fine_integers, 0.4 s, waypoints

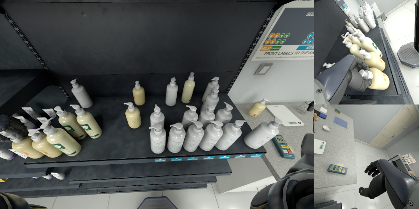R 389 -695 226, 0 0 -100, -54 -84 0, 48, tips 15 15 124, 21 78 125, 4 79 125, -12 78 122, -28 81 109. L 374 567 150, 2 -2 -100, -33 94 -3, 25, tips 14 -28 124, 21 -67 125, 3 -69 126, -13 -60 121, -27 -62 109. Base. Camera 114 -3 594, 69 -4 -72, -5 -100 0
38880,-69453,22624,30143,-8840,-36,4824,1537,1535,12447,2113,7847,12544,425,7871,12505,-1217,7840,12204,-2802,8076,10882,37368,56685,14997,-5305,30777,-348,2477,1403,-2819,12378,2120,-6739,12546,348,-6852,12558,-1262,-6044,12144,-2741,-6231,10912,0,0,0

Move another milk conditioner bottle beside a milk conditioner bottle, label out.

41822,-64119,22499,31415,-822,-59,4817,1538,1494,12451,2097,7858,12560,420,7910,12513,-1213,7775,12200,-2817,8007,10953,37311,56701,14971,-5314,30787,-345,3683,1446,-1871,12383,2022,-7761,12512,321,-7839,12526,-1263,-7011,12144,-2743,-7302,10914,-2,-3,-1
